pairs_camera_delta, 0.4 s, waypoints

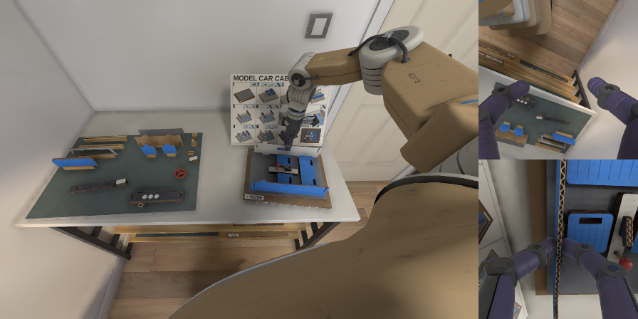R 190 -55 758, -1 66 75, -11 75 -65, 0, tips 0 -8 146, 0 8 147. L -339 163 59, -1 62 78, -87 38 -31, 60, tips 0 39 146, 0 -38 146. Base. Head -31 52. Camera 651, 0 -62 -78

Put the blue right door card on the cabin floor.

R: position x=+0 y=+1 z=+2 thumb thumb_x=+0 thumb_y=+7 thumb_z=-3 index index_x=+0 index_y=-10 index_z=-5 | L: position x=-1 y=+0 z=+1 rotation rx=+0.1 ry=+0.8 rz=+0.2 grip=-1 thumb thumb_x=+0 thumb_y=+0 thumb_z=+0 index index_x=+0 index_y=+0 index_z=+0 | base forward=+0 left=+0 turn_left=+0.0
